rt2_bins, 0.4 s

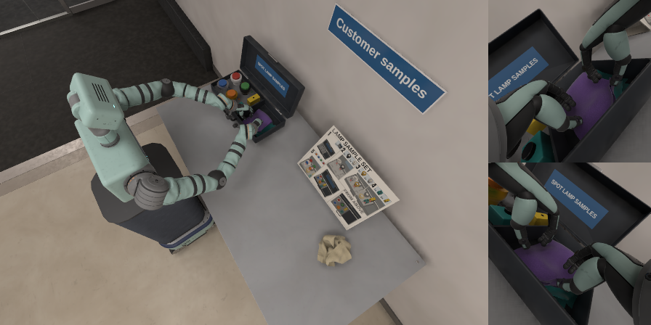R 662 -46 63, 18 23 -96, 95 21 23, 20, tips 12 23 105, 18 56 105, 3 56 105. L 665 38 61, 18 -24 -95, -95 22 -23, 20, tips 13 -23 105, 18 -56 105, 4 -56 105. Base. Camera 176 -659 1207, 24 37 -90, 82 -57 -2

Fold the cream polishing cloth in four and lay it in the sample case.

0 123 128 133 128 140 128 166 128 126 128 128 130 128 128 130 128 123 128 133 128 140 128 167 128 130 128 128 126 128 128 126 128 128 128 128
